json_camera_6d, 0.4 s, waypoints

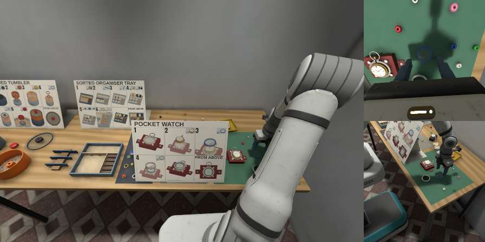R 412 145 803, -1 73 68, 100 1 0, 57. Base. Camera 716, 0 -72 -69
{"arm": {"position": [0.412, 0.145, 0.803], "rotation": [0.009, -0.682, 0.731, 1.000, 0.013, 0.000], "gripper": 0.057}, "base": [0.000, 0.000, 0.000]}

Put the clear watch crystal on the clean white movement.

{"arm": {"position": [0.413, 0.177, 0.833], "rotation": [0.009, -0.689, 0.724, 1.000, 0.009, -0.003], "gripper": 0.057}, "base": [0.000, 0.000, 0.000]}
